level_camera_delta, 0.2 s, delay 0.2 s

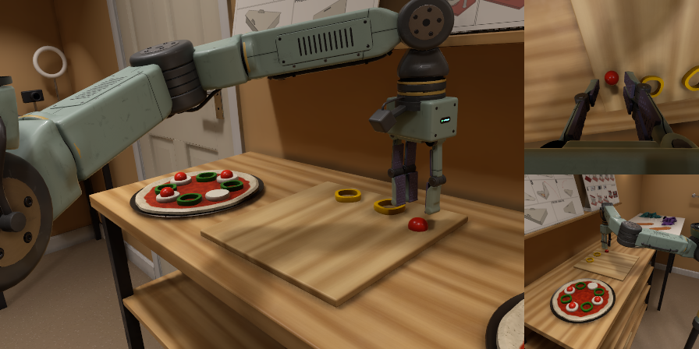R 215 236 598, 0 100 0, -46 0 89, 40. Base. Camera 300, -2 29 96, 100 8 0

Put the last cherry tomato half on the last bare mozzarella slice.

R502523501 B500500500
